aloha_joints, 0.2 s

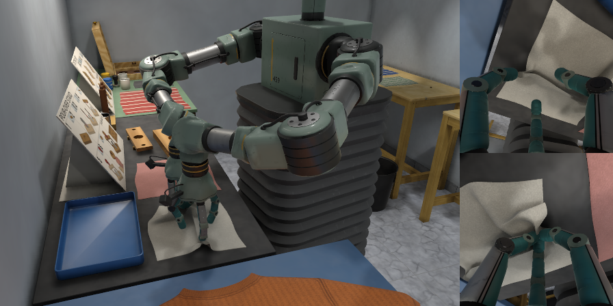R joints 79 12 -103 98 -130 90 42, 432 13 25, 0 2 -100, -93 -36 -1, 0, tips 0 -4 147, 12 6 144, -3 6 147. L joints 79 39 -97 109 -131 94 5, 453 170 55, 0 -2 -100, 78 -63 1, 62, tips 0 39 147, 34 -20 146, -34 -20 147. Torso joints 366. Base. Camera 724 900 607, -40 -81 -42, -90 44 -1
[1.381, 0.681, -1.694, 1.908, -2.283, 1.647, 0.080, 0.44, 0.000, 0.039, 0.147, 0.034, -0.020, 0.146, -0.034, -0.020, 0.147, 1.379, 0.204, -1.801, 1.717, -2.269, 1.567, 0.738, 0.00, 0.000, -0.004, 0.147, 0.012, 0.006, 0.144, -0.003, 0.006, 0.147, 0.366, 0.000, 0.000, 0.000]

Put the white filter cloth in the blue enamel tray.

[1.346, 0.690, -1.702, 1.902, -2.313, 1.611, 0.090, 0.44, 0.000, 0.039, 0.147, 0.034, -0.020, 0.146, -0.034, -0.020, 0.147, 1.379, 0.203, -1.801, 1.717, -2.269, 1.567, 0.738, 0.01, 0.000, 0.008, 0.140, 0.003, 0.001, 0.139, 0.013, -0.007, 0.135, 0.366, 0.000, 0.000, 0.000]
